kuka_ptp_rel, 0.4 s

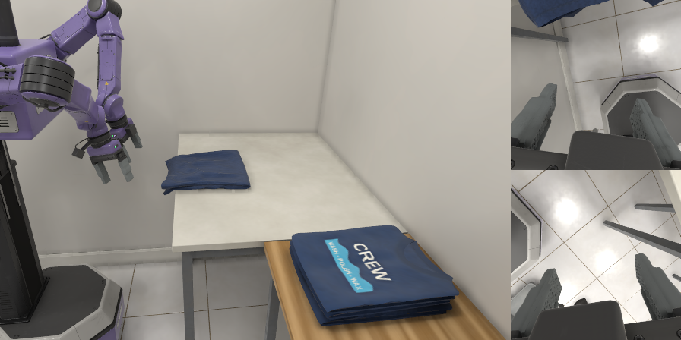R joints 112 41 47 141 -96 -79 62, 346 -147 79, 28 -7 -96, 87 -41 28, 83. L joints 133 -4 40 125 -73 -49 102, 366 66 79, 26 17 -95, -34 -90 -25, 83. Torso joints 769. Base. Camera 586 -1245 638, 17 88 -44, 98 -16 6

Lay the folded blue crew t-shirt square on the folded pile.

R: PTP_REL {A1 -4.55, A2 -8.22, A3 -1.09, A4 -0.85, A5 -9.68, A6 -8.70, A7 12.83}
L: PTP_REL {A1 -1.45, A2 -6.32, A3 -2.30, A4 2.15, A5 -12.11, A6 -6.60, A7 11.49}
